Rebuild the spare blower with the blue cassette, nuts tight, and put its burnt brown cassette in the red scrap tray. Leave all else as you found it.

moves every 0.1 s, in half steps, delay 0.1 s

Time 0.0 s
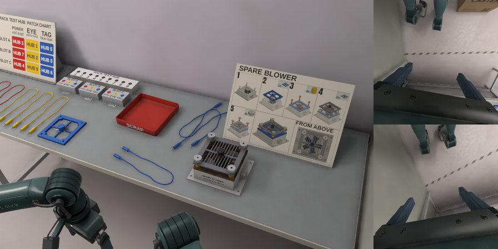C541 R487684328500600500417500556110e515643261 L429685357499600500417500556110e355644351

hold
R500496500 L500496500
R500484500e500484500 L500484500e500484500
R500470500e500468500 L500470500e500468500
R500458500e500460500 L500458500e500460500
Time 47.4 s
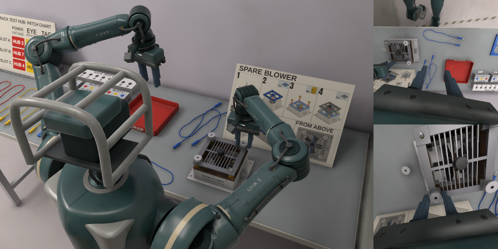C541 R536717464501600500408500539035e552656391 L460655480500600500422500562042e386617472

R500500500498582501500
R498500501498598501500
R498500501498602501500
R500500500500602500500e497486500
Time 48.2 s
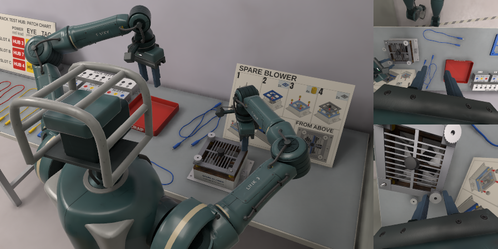C541 R536717464500600499519501598035e551654392 L460655480500600500422500562042e386617472

R500498500500602500500
R500500500501602502500
R498500501501600502500e496484501
R500500500498600501500
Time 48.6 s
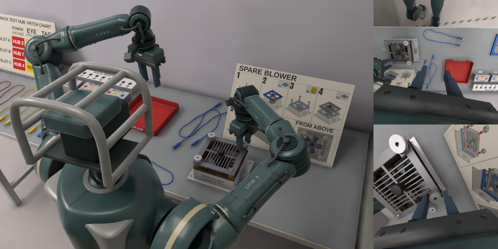C541 R536717464500600500577500564035e550652392 L460655480500600500422500562042e386617472

R500500500498602501500
R500500500500602500500
R500500500500602500500
R500500500498602501500
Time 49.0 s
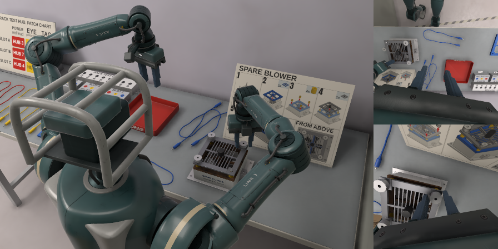C541 R536717464500600500598500482035e549649392 L460655480500600500422500562042e386617472

R500500500498600501500
R500500500500600500500
R500500500500602500500e493480500
R500500500498602501500
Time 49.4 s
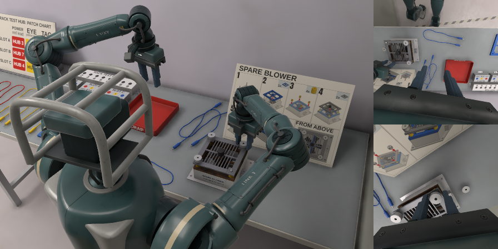C541 R536717464500600500558500419035e548646392 L460655480500600500422500562042e386617472

R500500500498600501500
R500500500500600500500
R500500500500602500500
R500500500500602500500
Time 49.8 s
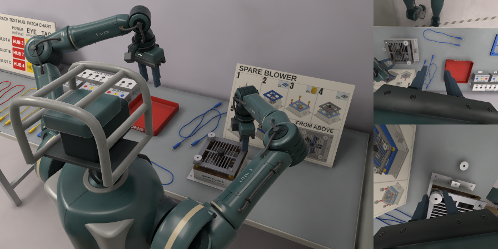C541 R536717464500600500485500401035e546643393 L460655480500600500422500562042e386617473

R500500500500602500500
R500500500500602503500
R500500500500594503485e485480503
R500500500500560500500
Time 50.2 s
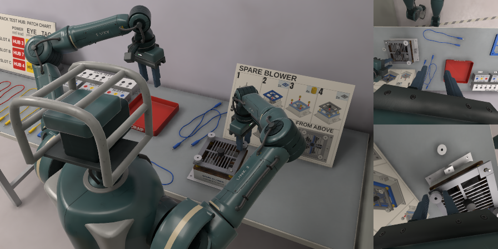C541 R536717464500600500420500440035e544639393 L460655480500600500422500562042e386617473

R500498500500526500500
hold
hold
R500500500500500500492
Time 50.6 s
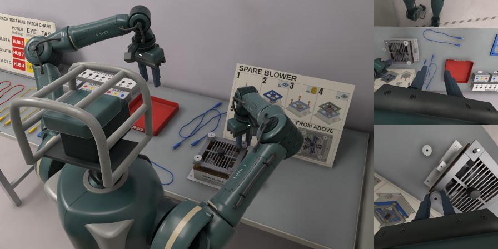C541 R535717464500600500410500457026e543638393 L460655480500600500422500562042e386617472

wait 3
R500500500500456500500
R500498500502412499500
R500498500502400499500
R500498500502400499500
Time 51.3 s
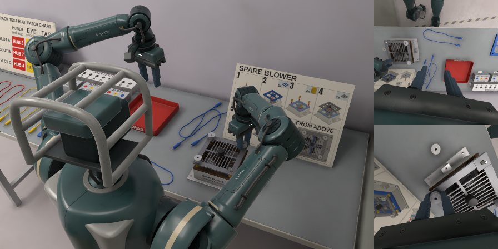C541 R535717464500600500435500424026e545641393 L460655480500600500422500562042e386617472

R501498502502398499500
R501498502502398499500
R501498502502400499500
R501498502502400499500
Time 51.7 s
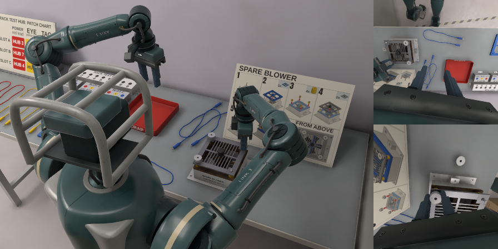C541 R535717464499600499497499400026e547644393 L460655480500600500422500562042e386617472

R501498502503398498500
R501498502503398500500
R501498502503398500500e505506496
R501498502503400500500
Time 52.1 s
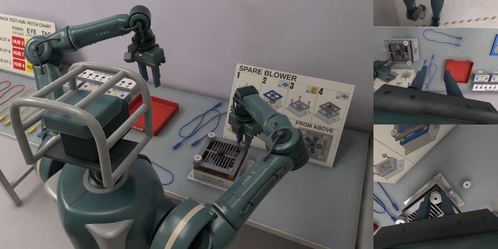C541 R535717464500600499575500434026e549648392 L460655480500600500422500562042e386617472

R501498502502400499500
R501498502502398499500
R501498502502398499500
R501498502502398499500
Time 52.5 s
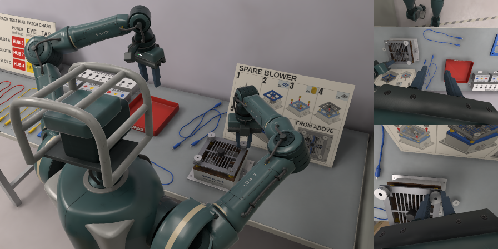C541 R536717464500600499600500505026e550650392 L460655480500600500422500562042e386617472

R501498502502398499500
R501498502502398499500
R501498502502398499500e502504499
R501498502502400499504
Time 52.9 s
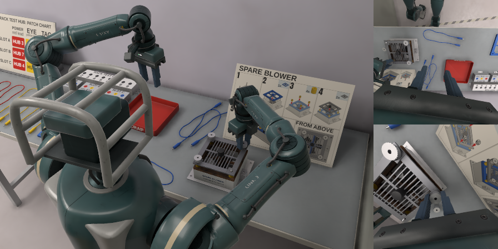C541 R536717464500600499568501574026e550653392 L460655480500600500422500562042e386617472

R501498502502400499500
R501498502502398499500
R500498500502398499500
R500498500502398499500
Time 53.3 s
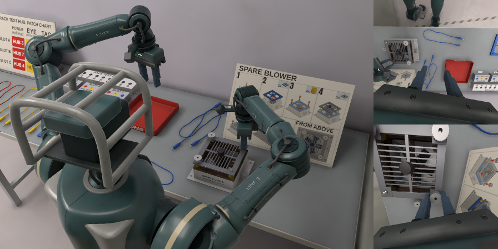C541 R536717464500600500497500600026e551655391 L460655480500600500422500562042e386617472

R500498500500400500500e500502503
R500498500500398500500
R500498500502398499500
R500498500502406499510
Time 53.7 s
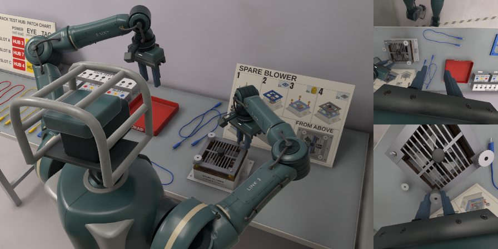C541 R536717464500600500428500569026e552656391 L460655480500600500422500562042e386617472

R500498500500438500500
R500498500500482500500
R500502500500536500500
R500502500500580500500
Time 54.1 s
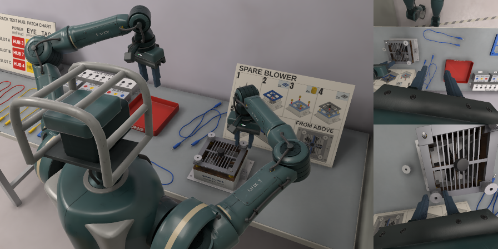C541 R536717464500600500410500543036e552657391 L460655480500600500422500562042e386617472

R500500500498598501500e497490500
R498500501500602503500
R498500501500602500500
R499500498498602501500
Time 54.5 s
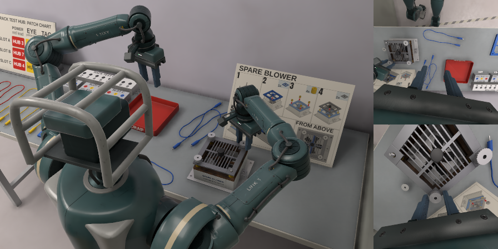C541 R536717464500600500462500593036e551655392 L460655480500600500422500562042e386617472

R499500498500600503500
R500500500500602500500e497486500
R500500500500602500500
R500500500498600501500
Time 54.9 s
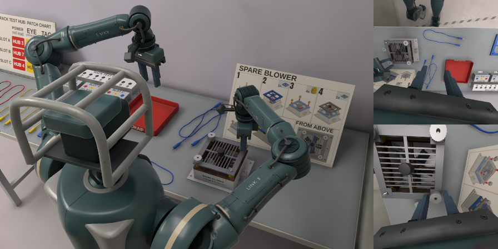C541 R536717464500600500538500592036e551653392 L460655480500600500422500562042e386617473

R500500500498600501500
R500500500500602500500
R500500500500602500500
R500500500498602501500e494484499
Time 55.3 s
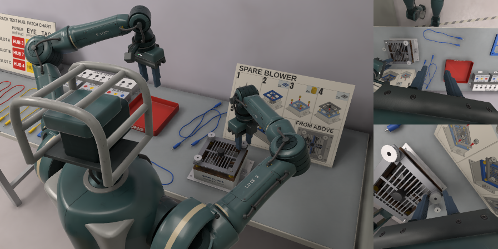C541 R536717464500600500592500539036e550651392 L460655480500600500422500562042e386617473

R500500500498600501500
R500500500500600500500
R500500500500602500500
R500498500500602500500
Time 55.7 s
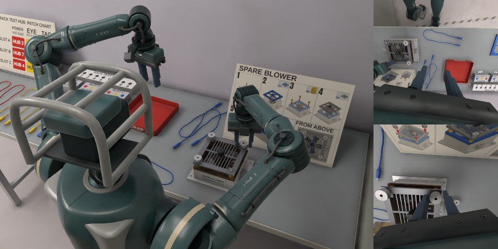C541 R536717464500600500596500473036e549649392 L460655480500600500422500562042e386617473

R500500500500600500500
R500502500498600501500
R500500500500602503500e491482501
R500498500500602500500
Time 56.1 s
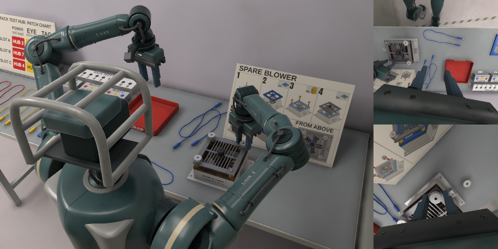C541 R535717464500600500550500413036e548647392 L460655480500600500422500562042e386617473

R500500500500602500500
R500500500500600500500
R500500500498600501500
R500500500498600501500
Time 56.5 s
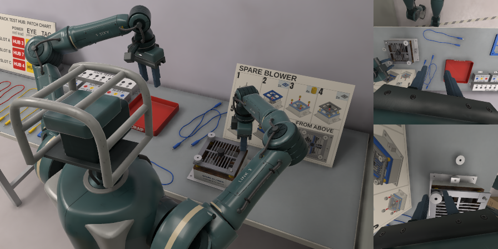C541 R536717464500600500466500406036e546642393 L460655480500600500422500562042e386617472

R500500500498602501500
R500500500500596500485
R500500500500562500500
R500500500500524500500
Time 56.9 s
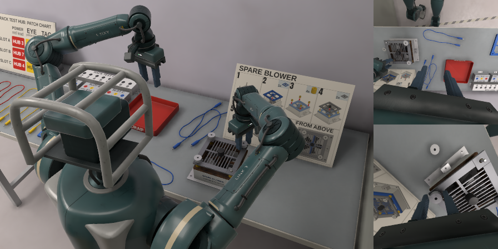C541 R536717464500600500412501452029e544639393 L460655480500600500422500562042e386617472

R500500500500506500500
hold
R500500500500500500492
hold
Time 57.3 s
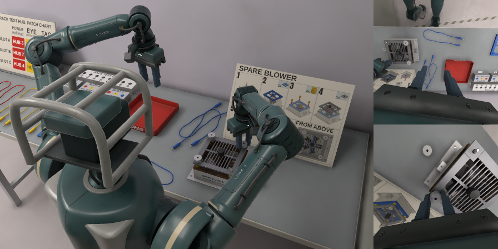C541 R535717464500600500410500457026e544639393 L460655480500600500422500562042e386617472

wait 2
R500500500500456500500
R500500500500414500500
R500500500500400500500
R500500500502400499500
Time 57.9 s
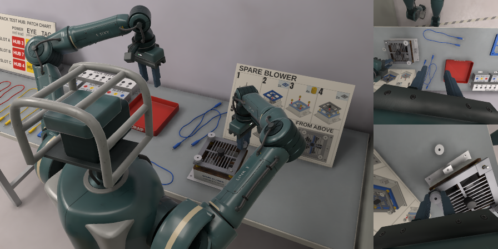C541 R535717464500600500435500424026e545641393 L460655480500600500422500562042e386617472

R500500500502400499500
R501500502502398499500e506510498
R501500502502398499500
R501500502502398499500
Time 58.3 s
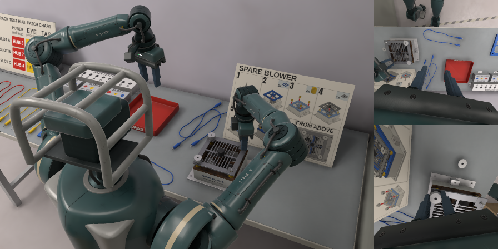C541 R535717464500600499516499401026e547645393 L460655480500600500422500562042e386617472

R501498502503398500500
R501498502503398500500
R501498502503400500500
R501498502503400500500
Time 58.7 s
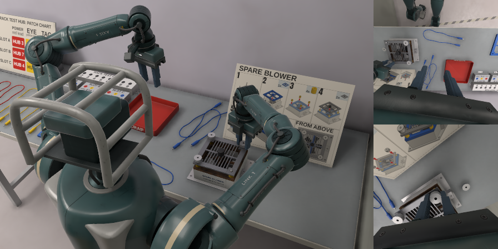C541 R535717464500600499581500441026e549648392 L460655480500600500422500562042e386617472

R501498502503400500500e505506496
R501498502503398500500
R501498502503398500500
R501498502503398500500
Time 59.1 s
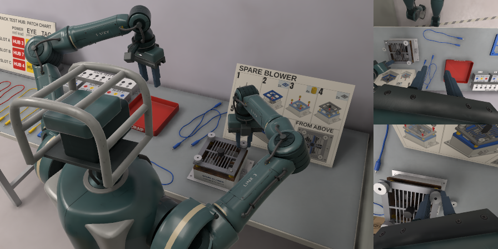C541 R536717464500600499599500514026e550650392 L460655480500600500422500562042e386617472

R501498502503398500500
R501498502502400499500
R501498502502400499500
R501498502502400499500e502502499
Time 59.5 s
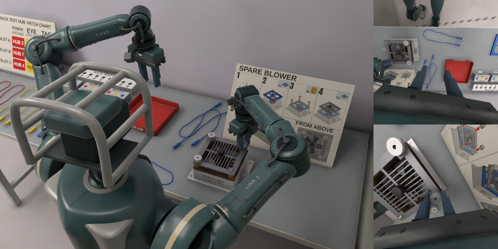C541 R536717464500600499561501579026e551653392 L460655480500600500422500562042e386617472

R501498502502398499500
R501498502502398499500
R501498502502398499500
R501498502503398500500
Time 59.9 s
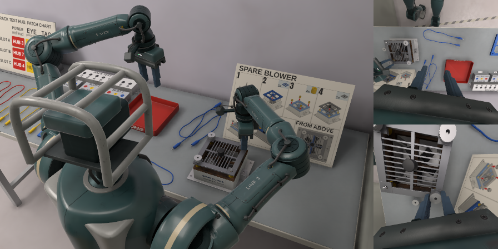C541 R536717464500600499488501599026e551655392 L460655480500600500422500562042e386617473

R501498502503398500500
R500498500503398498500
R500498500503398498500e502498496
R500498500502406499510
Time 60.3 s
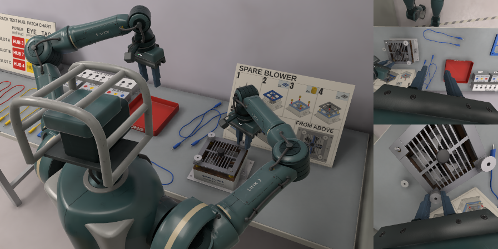C541 R536717464501600500428501569026e551656392 L460655480500600500422500562042e386617473

R500498500500438500509
R500500500500482500500
R498502501500536500500
R500502500498580501500
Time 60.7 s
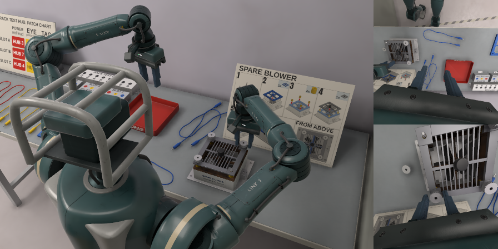C541 R536717464501600500413501549035e551656391 L460655480500600500422500562042e386617472

R500500500500598503500
R500500500501602502500
R500500500500602500500
R500500500498602501500e496484501
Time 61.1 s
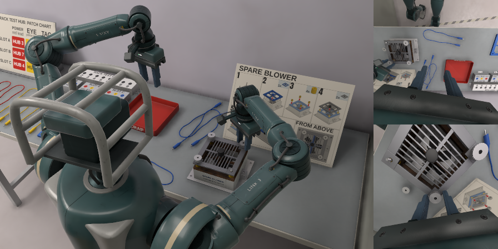C541 R536717464500600500462500593035e551656391 L460655480500600500422500562042e386617472

R500500500498600501500
R500500500500600500500
R499500498500602500500
R499500498498602501500
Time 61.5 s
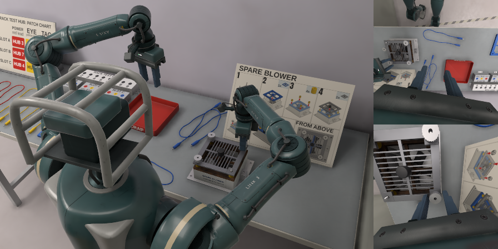C541 R536717464500600500547500588035e551653392 L460655480500600500422500562042e386617472

R500500500500600503500
R501500502500600500500
R500500500500602500500
R498500501498602501500
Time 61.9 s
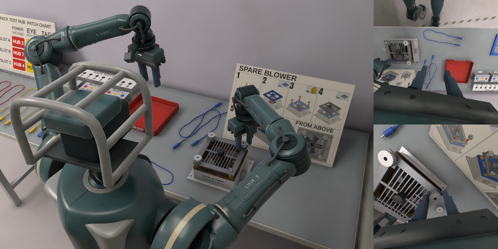C541 R536717464500600500595500530035e550651392 L460655480500600500422500562042e386617472

R500498500498600501500
R500500500500602500500e494482499
R500500500500602500500
R500500500500600500500
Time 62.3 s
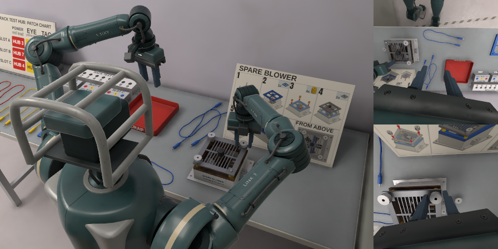C541 R536717464500600500589500455035e549648392 L460655480500600500422500562042e386617472

R500500500500600500500
R500500500500600503500
R500500500500602503500
R500500500498602501500
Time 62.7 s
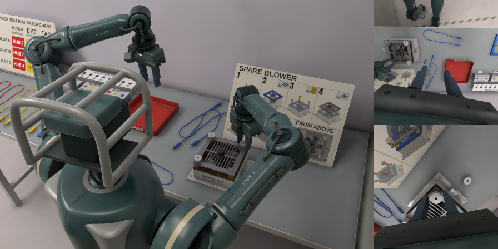C541 R536717464500600500532500405035e548646392 L460655480500600500422500562042e386617472

R500500500498602501500
R502500499500602500500e490478503
R500500500500600500500
R499500498498600501500
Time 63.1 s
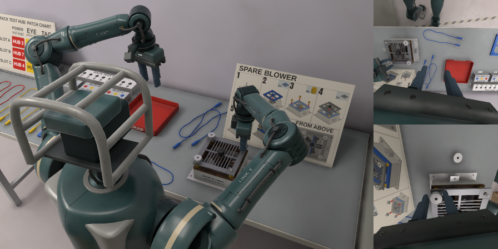C541 R536717464500600501457501410035e546642392 L460655480500600500422500562042e386617472

R500500500498602501500
R500500500498594501485
R500500500500562500500
R500500500500526500500
